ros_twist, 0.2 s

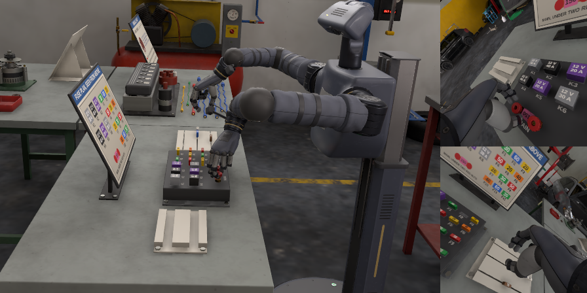R 480 -320 983, 0 0 -100, 100 -7 0, 23, tips 14 28 124, 24 66 125, 6 65 125, -10 40 66, -22 39 60. L 460 57 883, 0 -1 -100, -55 -83 1, 30, tips 15 -24 124, 24 -69 125, 7 -69 125, -10 -40 66, -21 -39 60. Base. Camera 657 1615 1554, -12 -93 -35, -99 11 5

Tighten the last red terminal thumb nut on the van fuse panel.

right_twist: {linear: {x: 0.000, y: 0.000, z: 0.000}, angular: {x: 0.00, y: 0.00, z: 0.00}}
right_gripper: {position: 0.023}
right_thumb: {thumb_x: 0.000, thumb_y: 0.000, thumb_z: 0.000}
right_index: {index_x: 0.000, index_y: 0.000, index_z: 0.000}
right_middle: {middle_x: 0.000, middle_y: 0.000, middle_z: 0.000}
right_ring: {ring_x: 0.000, ring_y: 0.000, ring_z: 0.000}
right_little: {little_x: 0.000, little_y: 0.000, little_z: 0.000}
left_twist: {linear: {x: -0.004, y: 0.001, z: 0.000}, angular: {x: 0.04, y: 0.03, z: 1.98}}
left_gripper: {position: 0.022}
left_thumb: {thumb_x: 0.000, thumb_y: -0.015, thumb_z: 0.000}
left_index: {index_x: 0.000, index_y: 0.015, index_z: 0.000}
left_middle: {middle_x: 0.000, middle_y: 0.015, middle_z: 0.000}
left_ring: {ring_x: 0.000, ring_y: 0.000, ring_z: 0.000}
left_little: {little_x: 0.000, little_y: 0.000, little_z: 0.000}
cmd_vel: {linear: {x: 0.000, y: 0.000}, angular: {z: 0.00}}
